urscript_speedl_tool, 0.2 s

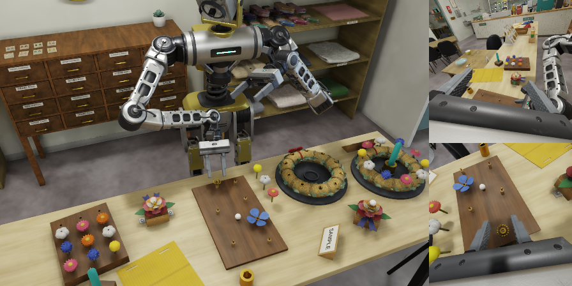R 11 890 941, 11 69 -71, -99 0 -16, 42. L 100 584 977, -69 29 -66, -55 37 75, 110. Base. Camera 975, 0 62 78, 100 0 0

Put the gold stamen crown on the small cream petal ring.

speedl(in_tool([-0.004, -0.005, 0.000, 0.00, 0.03, -0.01]), a=5) # right
rq_move(157) # right
speedl(in_tool([0.000, 0.000, 0.000, 0.00, 0.00, 0.00]), a=5) # left
rq_move(0) # left
set_base([0.000, 0.000, 0.00])
